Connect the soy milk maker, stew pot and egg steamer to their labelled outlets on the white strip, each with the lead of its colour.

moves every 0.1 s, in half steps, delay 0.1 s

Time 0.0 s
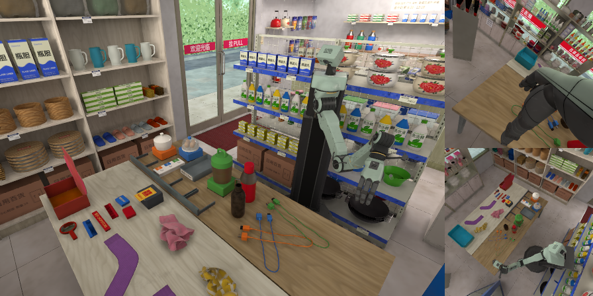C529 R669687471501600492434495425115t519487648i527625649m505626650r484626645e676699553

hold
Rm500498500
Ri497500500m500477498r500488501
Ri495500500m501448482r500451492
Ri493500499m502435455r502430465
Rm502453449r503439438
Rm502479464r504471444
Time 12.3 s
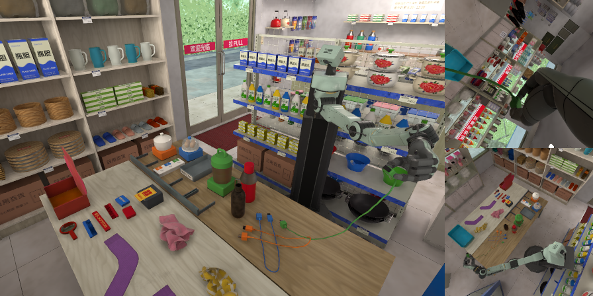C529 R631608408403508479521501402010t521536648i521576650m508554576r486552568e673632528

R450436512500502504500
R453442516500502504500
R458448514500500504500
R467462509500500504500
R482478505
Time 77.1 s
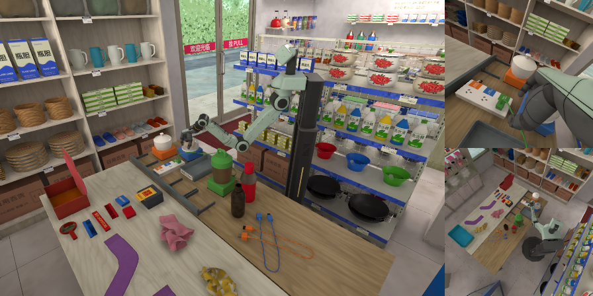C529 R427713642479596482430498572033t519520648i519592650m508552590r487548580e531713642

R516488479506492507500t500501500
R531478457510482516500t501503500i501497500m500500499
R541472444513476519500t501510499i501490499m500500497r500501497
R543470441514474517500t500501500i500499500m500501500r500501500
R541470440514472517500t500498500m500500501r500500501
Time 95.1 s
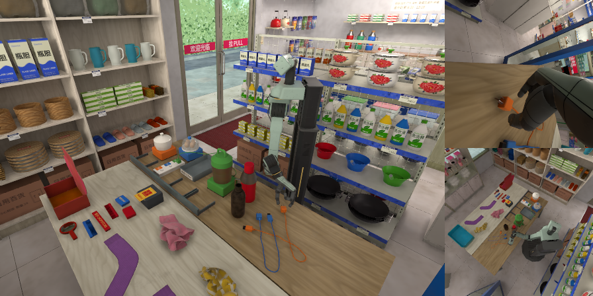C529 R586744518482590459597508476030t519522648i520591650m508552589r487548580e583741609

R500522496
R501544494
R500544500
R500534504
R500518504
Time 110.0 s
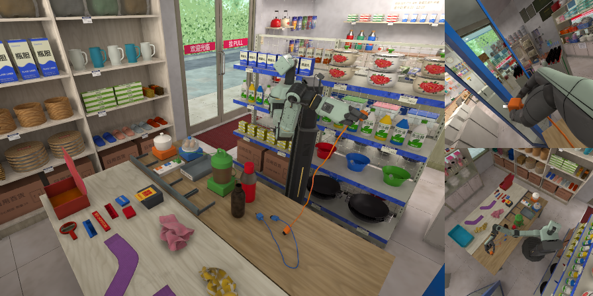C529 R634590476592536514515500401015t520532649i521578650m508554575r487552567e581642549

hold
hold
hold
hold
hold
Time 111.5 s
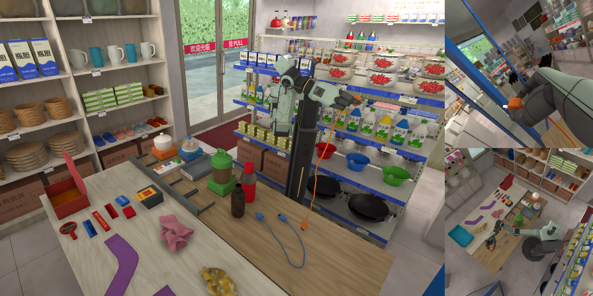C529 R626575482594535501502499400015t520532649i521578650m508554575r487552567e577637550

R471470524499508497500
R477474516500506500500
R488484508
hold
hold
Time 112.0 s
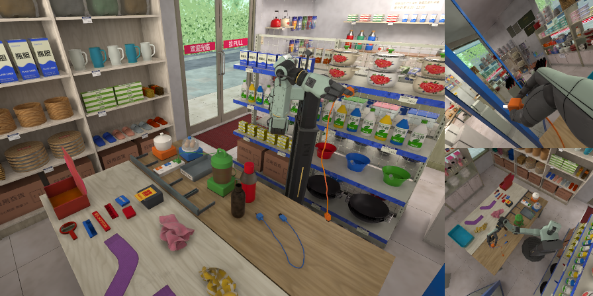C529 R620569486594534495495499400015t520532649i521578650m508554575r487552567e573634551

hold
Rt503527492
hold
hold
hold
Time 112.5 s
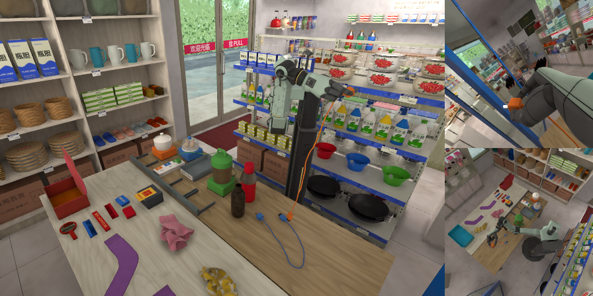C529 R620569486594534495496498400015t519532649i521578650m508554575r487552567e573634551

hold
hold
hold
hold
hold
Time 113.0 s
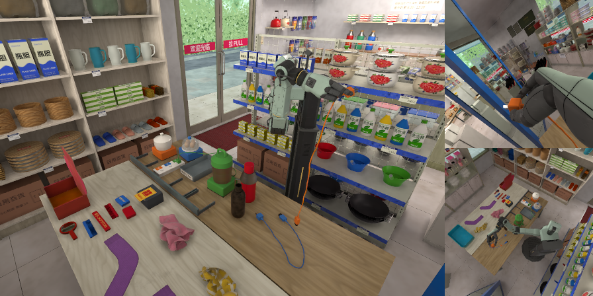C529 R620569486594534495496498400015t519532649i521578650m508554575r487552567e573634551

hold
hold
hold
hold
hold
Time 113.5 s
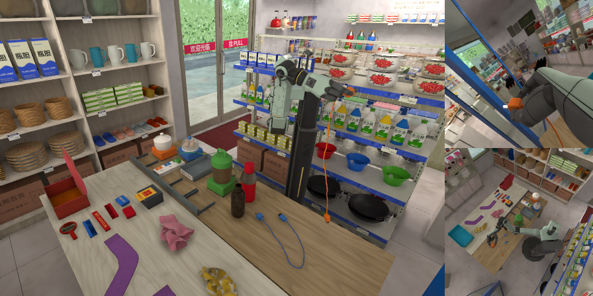C529 R620569486594534495496498400015t519532649i521578650m508554575r487552567e573634551

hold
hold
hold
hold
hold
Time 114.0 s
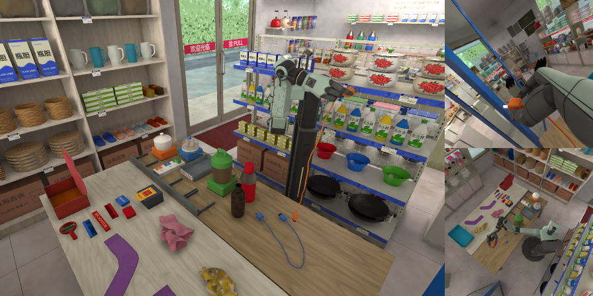C529 R620569486594534495496498400015t519532649i521578650m508554575r487552567e573634551

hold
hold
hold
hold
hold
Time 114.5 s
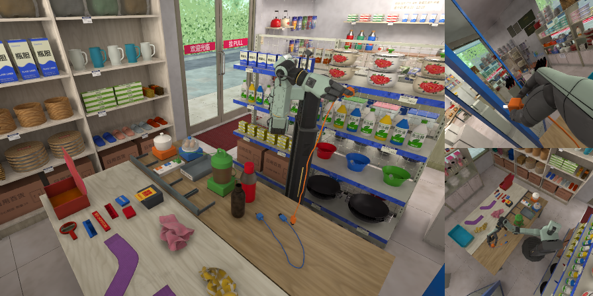C529 R620569486594534495496498400015t519532649i521578650m508554575r487552567e573634551

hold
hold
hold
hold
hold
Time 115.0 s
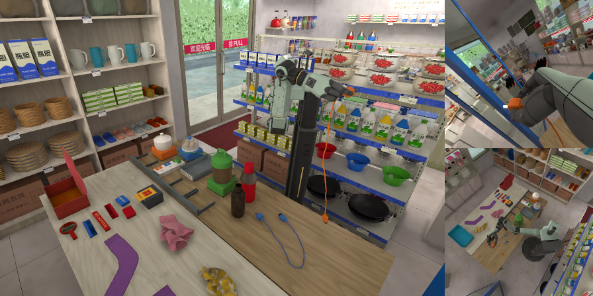C529 R620569486594534495496498400015t519532649i521578650m508554575r487552567e573634551

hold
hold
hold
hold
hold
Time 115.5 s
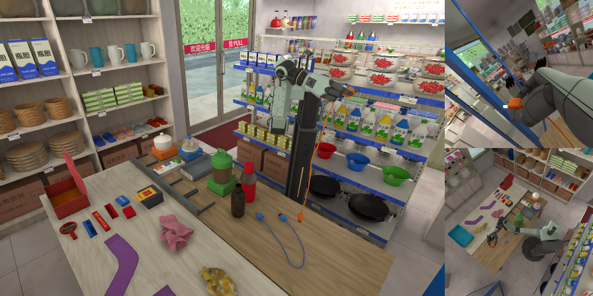C529 R620569486594534495496498400015t519532649i521578650m508554575r487552567e573634551

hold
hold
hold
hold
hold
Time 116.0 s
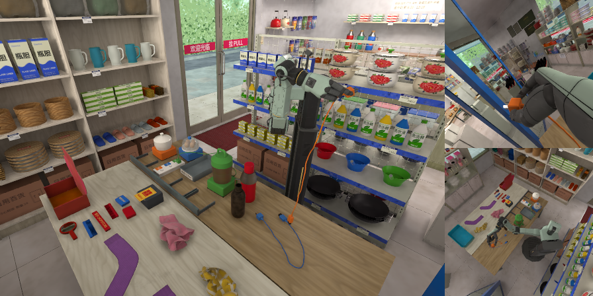C529 R620569486594534495496498400015t519532649i521578650m508554575r487552567e573634551

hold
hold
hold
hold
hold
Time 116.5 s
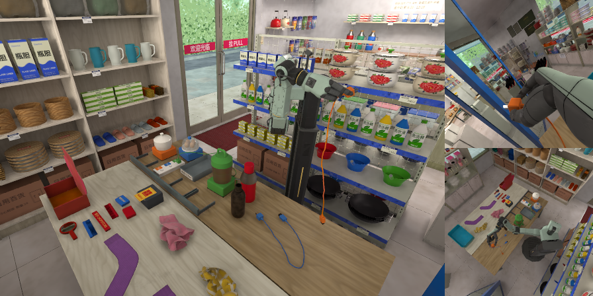C529 R620569486594534495496498400015t519532649i521578650m508554575r487552567e573634551

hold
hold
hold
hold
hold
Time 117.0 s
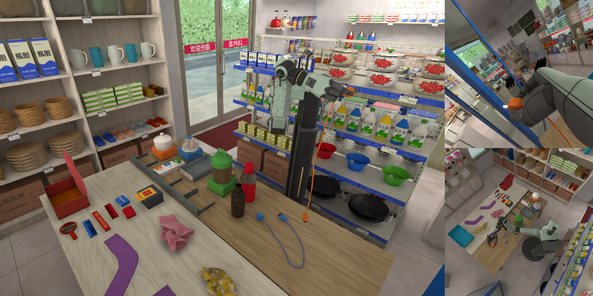C529 R620569486594534495496498400015t519532649i521578650m508554575r487552567e573634551

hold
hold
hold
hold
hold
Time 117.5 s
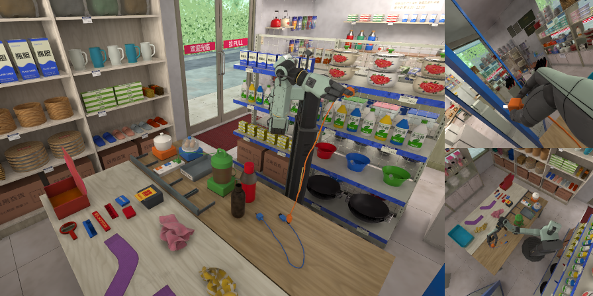C529 R620569486594534495496498400015t519532649i521578650m508554575r487552567e573634551

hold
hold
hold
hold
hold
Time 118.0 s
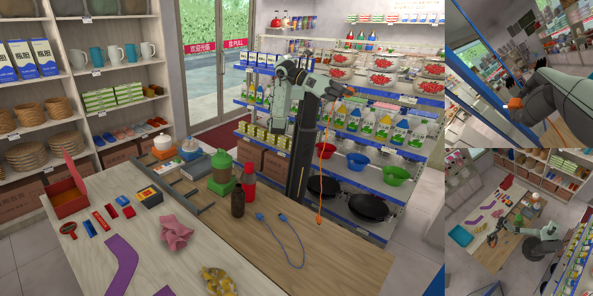C529 R620569486594534495496498400015t519532649i521578650m508554575r487552567e573634551

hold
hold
R498498508498500499500
R498492539494500499500
R496488571488500501500
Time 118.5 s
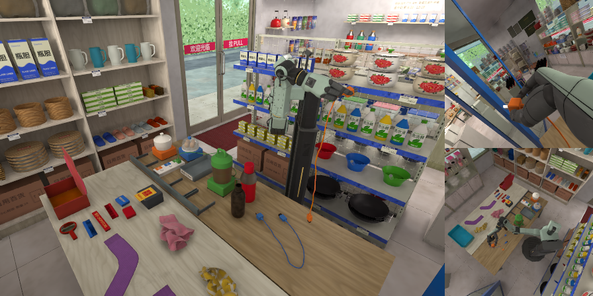C529 R620569488594533495496497400015t519532649i521578650m508554575r487552567e572634551

R489500590487500500500
R485516594488502501500
R476536590490502502500
R468552587489502504500
R464558582491502505500
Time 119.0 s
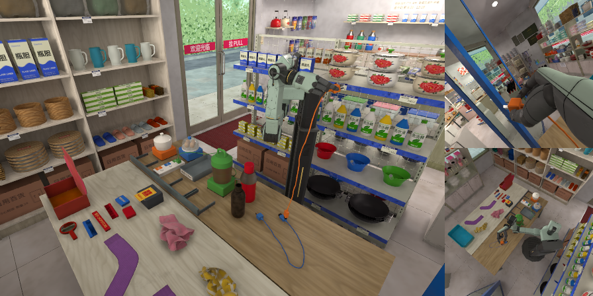C529 R616573511594533488492486401015t519532649i521578650m508554575r487552567e565646552

R460558581493502506500
R455556583494504508500
R450554580496506509500
R443548579497506512500
R441544579496506514500
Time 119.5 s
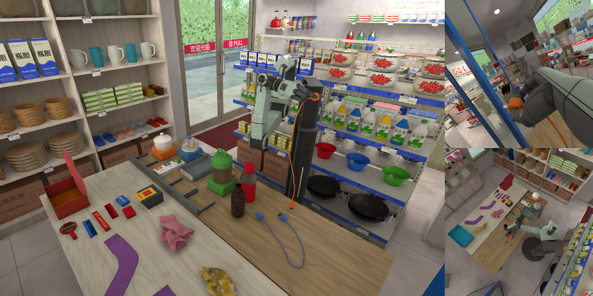C529 R603589533590538479487478403015t519532649i521578650m508554575r487552567e548662560

R437540579498508514500
R433536577500510513500
R429530577503514512500
R427526576504516511500
R428522575507516510500
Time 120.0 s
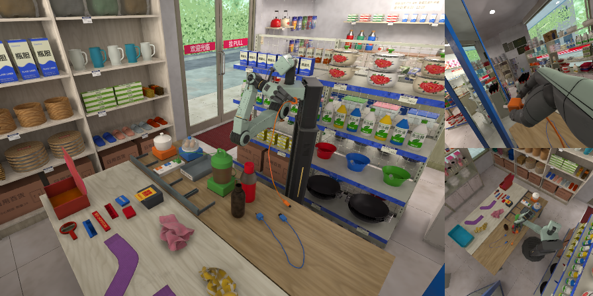C529 R585599554582547468478475406015t519532649i521578650m508554575r487552567e523664578

R426518574507518508500
R428514575506518505500
R429514573507518503500
R429514573508518502500
R428512575507518499500
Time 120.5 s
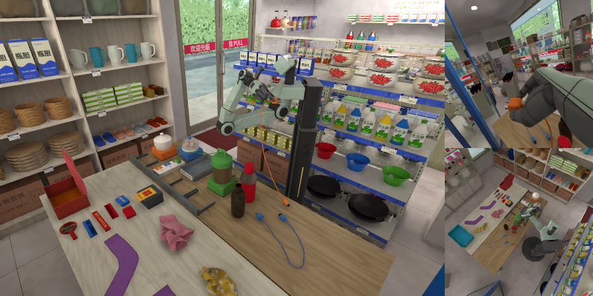C529 R564604574573553457462479410015t519532649i521578650m508554575r487552567e501662611

R427514576505518498500
R427514576504516495500
R425514576501514494500
R423516575498512495500
R423516575494510495500
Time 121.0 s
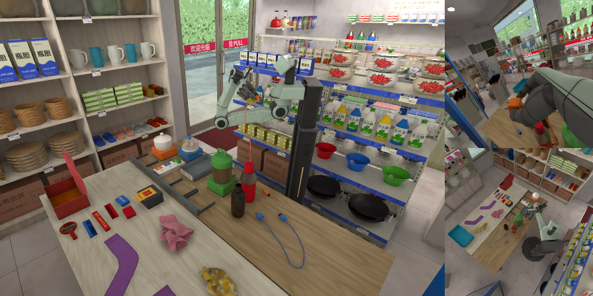C529 R544608595567552447447483417015t519532649i521578650m508554575r487552567e494669649

R424514573492510494500
R424516573492510494500
R426516574489510495500
R426518574488510497500
R428522575489510499500
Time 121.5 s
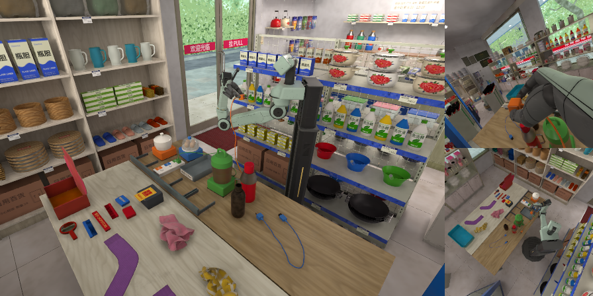C529 R522612615564543436438478424015t519532649i521578650m508554575r487552567e501683674

R430528575489512499500
R431534572490512498500
R437544570492512498500
R440554567492510498500
R446564563492510498500
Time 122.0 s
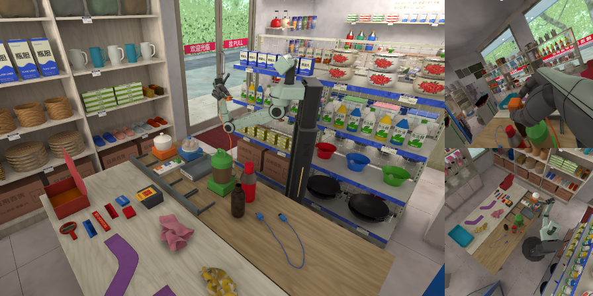C529 R503622636556535425430472434015t519532649i521578650m508554575r487552567e512695688

R456578557492510498500
R470588546490508498500
R482596534492506498500
R494602522494504499500
R507602510494500499500
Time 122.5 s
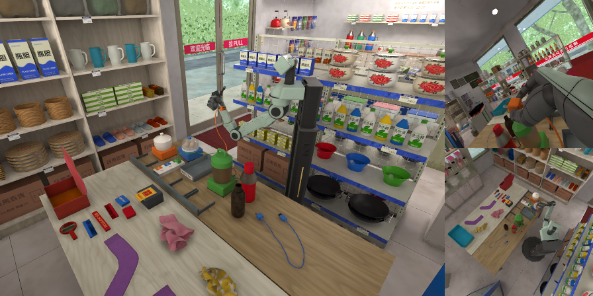C529 R494646649551526418425468443015t519532649i521578650m508554575r487552567e526713689

R519594498496500500500
R525578489497500501500
R519552491499498502500
R511522496
R503504499
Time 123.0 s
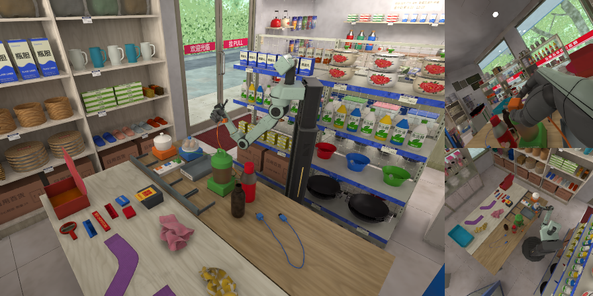C529 R498666648551523417425465444015t519532649i521578650m508554575r487552567e541729682

Rt503520494i503483495
Rt502513497i501490498
B503500500
Rt502512497 B511500500
B523500499
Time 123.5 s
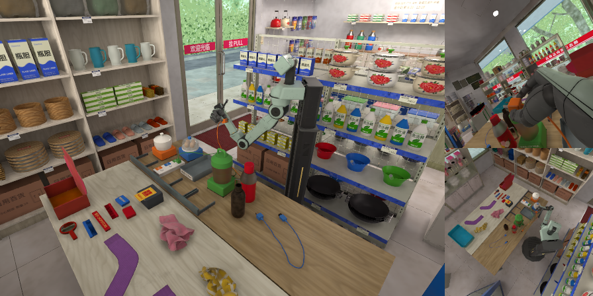C529 R498666648552523418425465443015t520532649i520579650m508554575r487552567e540730682

B534500499
B543500500
B549500500
B553500499
B554500499
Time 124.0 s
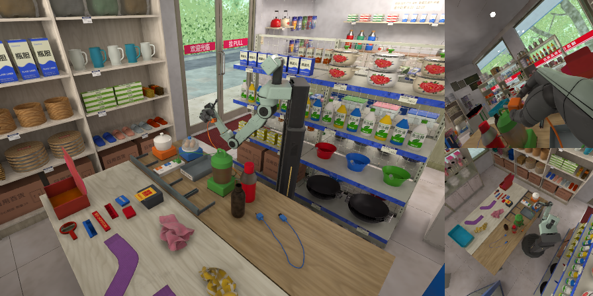C529 R475666650551523417425466444015t520532649i520579650m508554575r487552567e521730684

B552500499
B548500499
B541500500
B532500500
B521500500
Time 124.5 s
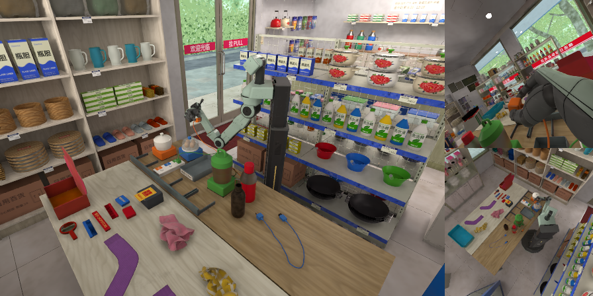C529 R449667654551523417425466444015t520532649i520579650m508554575r487552567e493729688

R504498500 B510500500
hold
hold
hold
hold
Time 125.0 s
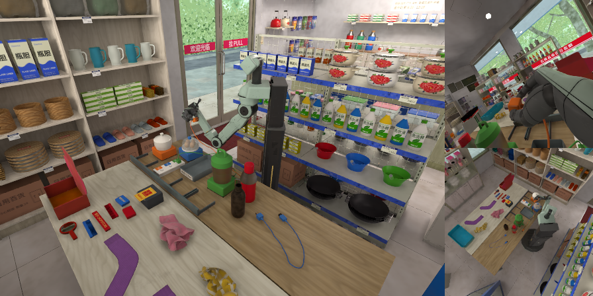C529 R445666654551523417425466444015t520532649i520579650m508554575r487552567e488729688

R489498477510506502500
R480492453522512506500
R473492439528516506500t501513497i502487496
R465494433530520507500t501516496i503484495
R458498425529522509500t501519495i503482494
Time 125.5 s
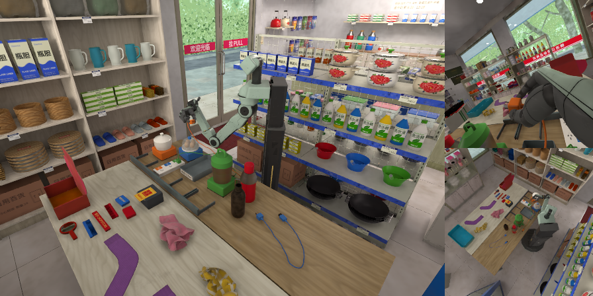C529 R440666644542539418421472446015t520532649i520578650m508554575r487552567e483727687

R453500421529522509500t501522494i503480494
R449502415527522508500t502524493i503478493
R446506411525520507500t503527492i504476492
R446512411522520506500
R446516411521520503500
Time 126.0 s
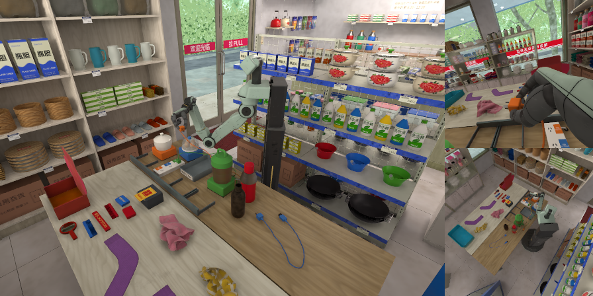C529 R425668621524561425413479455014t519532649i521578650m508554575r487552567e471721674

R446524413520518500500
R445530415521518499500
R443542423520518494500
R442552431522520490500
R440562444524520487500
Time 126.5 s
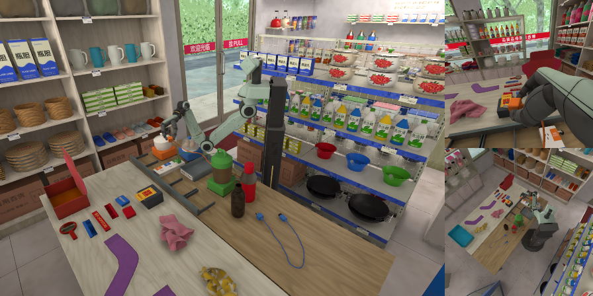C529 R409677599515574435406490467014t519532649i521578650m508554575r487552567e466718654

R441570457525520485500
R444578469526522486500
R448580478527522488500
R457576484527522488500
R465570490528522491500
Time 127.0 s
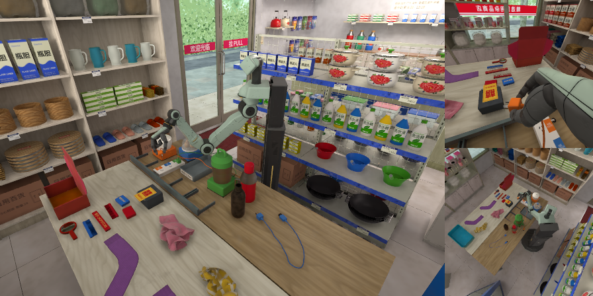C529 R394698590516586451402510486014t519532649i521578650m508554575r487552567e466715640

R469562495532520493500
R474556499531520495500
R479550503532520497500
R483546508532518497500
R486538511534518498500
